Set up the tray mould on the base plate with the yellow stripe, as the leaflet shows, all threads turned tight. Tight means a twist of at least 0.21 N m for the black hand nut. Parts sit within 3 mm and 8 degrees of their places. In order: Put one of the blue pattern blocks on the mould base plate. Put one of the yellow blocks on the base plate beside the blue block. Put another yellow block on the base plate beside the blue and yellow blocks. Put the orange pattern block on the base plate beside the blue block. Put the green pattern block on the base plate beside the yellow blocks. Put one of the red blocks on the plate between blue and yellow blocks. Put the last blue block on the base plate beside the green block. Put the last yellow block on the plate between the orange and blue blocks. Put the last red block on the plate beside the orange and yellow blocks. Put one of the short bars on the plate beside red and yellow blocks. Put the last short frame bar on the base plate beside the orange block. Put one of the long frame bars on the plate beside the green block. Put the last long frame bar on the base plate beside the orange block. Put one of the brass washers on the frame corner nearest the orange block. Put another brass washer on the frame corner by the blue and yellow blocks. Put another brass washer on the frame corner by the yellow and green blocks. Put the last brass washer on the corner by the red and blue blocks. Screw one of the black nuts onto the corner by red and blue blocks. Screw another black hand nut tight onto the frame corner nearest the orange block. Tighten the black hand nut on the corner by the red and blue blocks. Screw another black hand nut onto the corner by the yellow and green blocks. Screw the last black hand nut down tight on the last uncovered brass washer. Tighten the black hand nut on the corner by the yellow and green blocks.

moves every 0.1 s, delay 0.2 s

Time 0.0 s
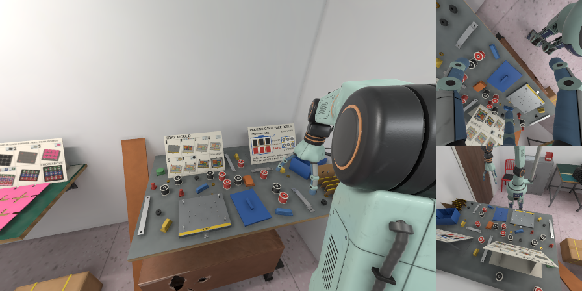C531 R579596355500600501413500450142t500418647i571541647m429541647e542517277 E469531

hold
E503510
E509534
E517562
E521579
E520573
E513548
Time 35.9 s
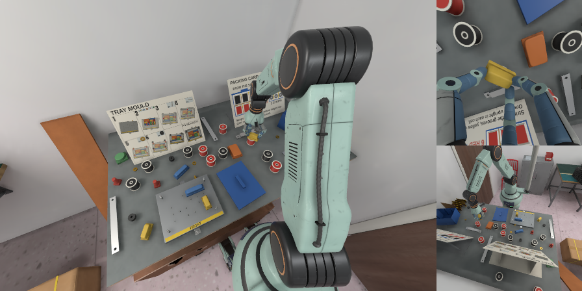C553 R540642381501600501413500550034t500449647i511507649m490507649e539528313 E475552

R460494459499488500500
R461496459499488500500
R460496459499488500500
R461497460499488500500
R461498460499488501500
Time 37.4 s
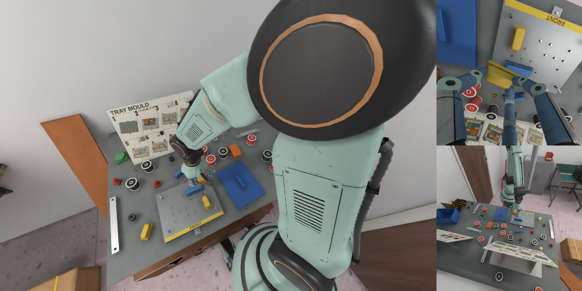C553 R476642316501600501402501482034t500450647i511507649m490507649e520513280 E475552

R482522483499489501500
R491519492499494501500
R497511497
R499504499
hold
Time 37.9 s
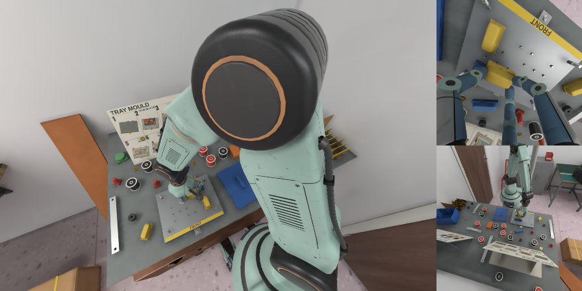C553 R463653303501600500409501459034t500450647i511507649m490507649e508518282 E475552

hold
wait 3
R500501500500500501500
R500503499500500502500
R501504499499500502500
R501504499499500502500
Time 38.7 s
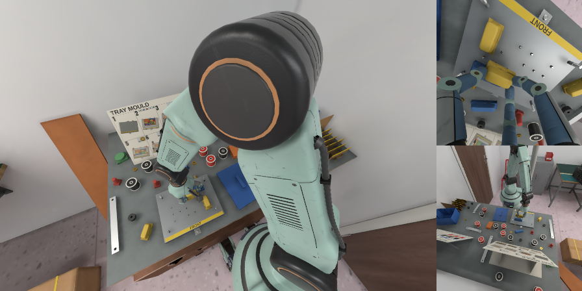C553 R463654303500600500409500459034t500450647i511507649m490507649e507519282 E475552

R501505500499500502500
R501505499
R501505499500501501500
R501505500
R501504501
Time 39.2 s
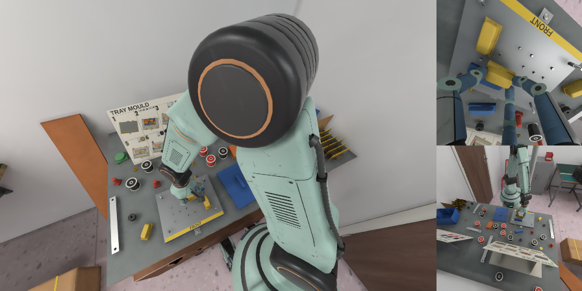C553 R464656303496600499409496460034t500450647i511507649m490507649e506519283 E475552

R500504501
R500504501
R500504500
R500503500
R500503500
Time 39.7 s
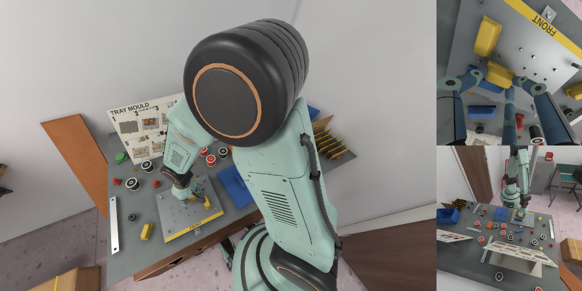C553 R464659303496600499408496460034t500450647i511507649m490507649e505520285 E475552

R500503500
hold
hold
hold
Rt500490499i503501500m496500500
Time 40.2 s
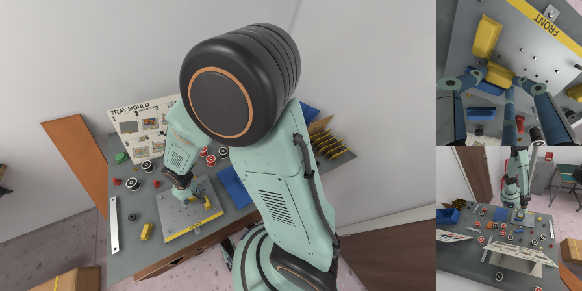C553 R464660303496600499408496460034t500450647i511507649m490507649e504521285 E475552

Rm496499500
Rt500490499m496499500
Rt500493500m497501500
Rt500497500m499502500
Rt500498500m500502499
Rt500498501m501501499
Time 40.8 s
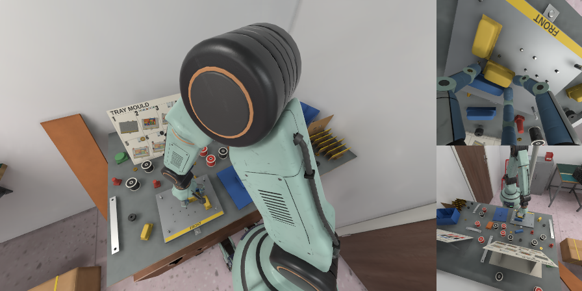C553 R464660303496600499408496460047t500437646i514508649m485506649e504521285 E475552

Rm501500499
Rm502499499
Rm502499499
hold
Rm501500499
R500499501t500524499i512507499m486508500
R502492503t500515499i530517497m468518499
R505484506
R514479516m481511499
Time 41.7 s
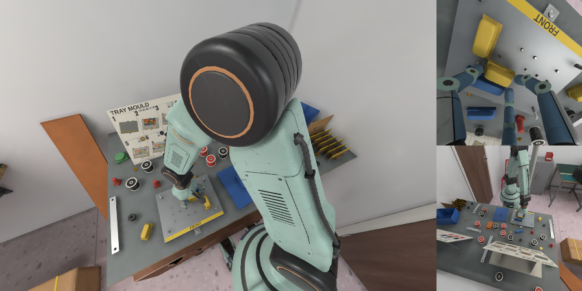C553 R464660303496600499408496460048t500448647i519511649m481511647e504521285 E475552

R523477528500501499500t500499500
R529478537
R532480541500501499500
R534482543
R535483544501501499500
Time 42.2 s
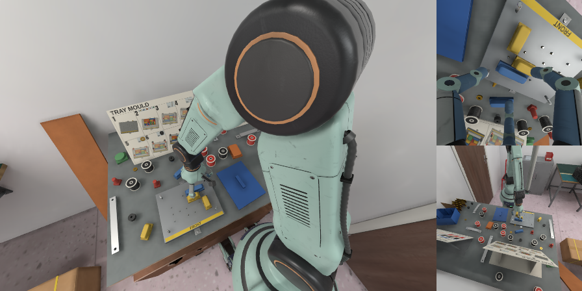C553 R475648317496600499408496461084t500450646i543525646m457525647e515516284 E475552

R535486545501501498500
R535489544
R536491546500501498500
R536494546
R536500546501501499500
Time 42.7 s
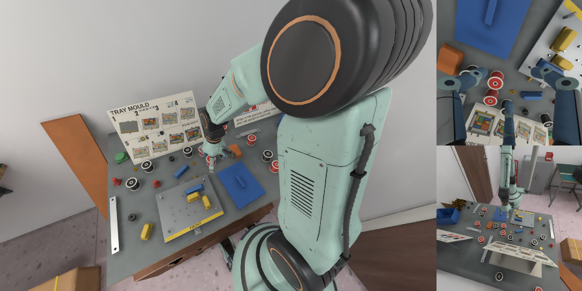C553 R495640341497600499407497462084t500450646i544525646m457525647e525514288 E475552

R536506545501501499500
R534515543501501498500
R531525540501501498500
R523534531
R516539520501501499500
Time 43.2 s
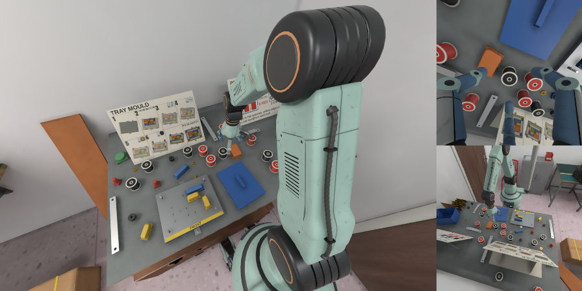C553 R514643364499600499407498464085t500450646i544525646m457525647e529520301 E475552

R508533510
R503525504
R500513501
hold
R500501499
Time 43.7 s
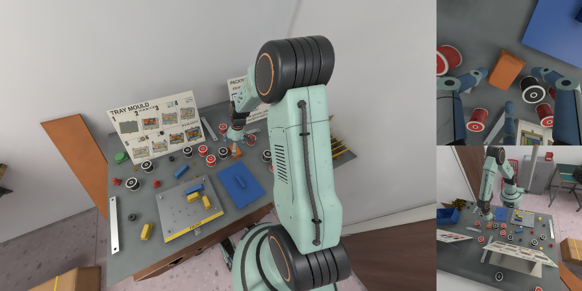C553 R521659372500600499406499465085t500450646i544525646m457525647e530531315 E475552

hold
R500500500
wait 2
R499505501
R499510502
R500514502501501499500
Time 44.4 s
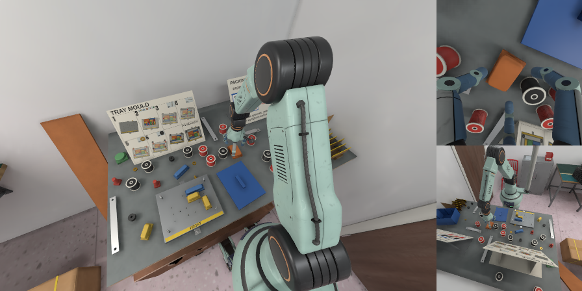C553 R521660372500600500406500465085t500450646i544525646m457525647e530532316 E475552

R500516501
R500514500500500500500
R500510500
hold
hold
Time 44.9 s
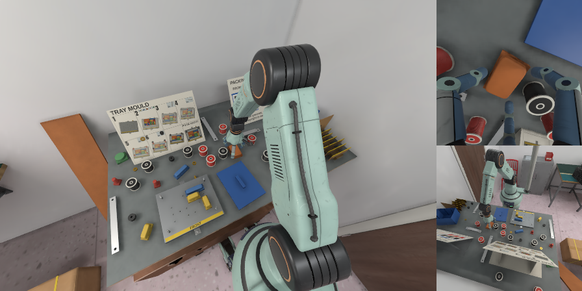C553 R520667373500600500406500466085t500450646i544525646m457525647e529536319 E475552

R500500499
hold
hold
hold
Rt500512500i490494500m510494500
